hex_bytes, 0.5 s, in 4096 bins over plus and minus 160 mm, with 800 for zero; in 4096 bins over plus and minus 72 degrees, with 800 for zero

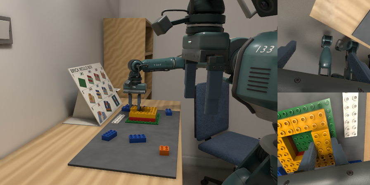R -16 300 1099, 0 100 0, -99 0 15, 30. L 117 97 417, 0 100 0, -8 0 100, 110. Base. Camera 368, 0 20 98, 100 -2 0

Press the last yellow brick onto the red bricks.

80680083C8018087FFFF3800800800800800800000800800800
